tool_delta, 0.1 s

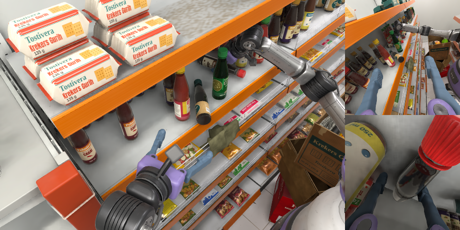R 157 627 866, -39 81 44, -61 13 -78, 70. L -8 445 320, 43 31 85, 87 11 -48, 100. Camera 1952, -5 73 68, 100 7 0

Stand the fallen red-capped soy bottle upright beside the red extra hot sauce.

R500500500500500500500 L500500500
